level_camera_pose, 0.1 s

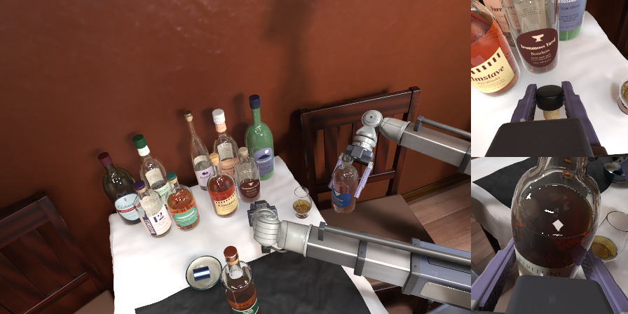R 234 802 676, -50 50 -71, -81 1 58, 71. L -32 824 658, -9 59 80, 99 0 11, 30. Camera 922, -9 67 73, 99 13 0
R559700419450550429419501558071 L492706414491559580599500511030

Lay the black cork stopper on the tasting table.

R558699419449549429419500558061 L488713413489571569599500516000
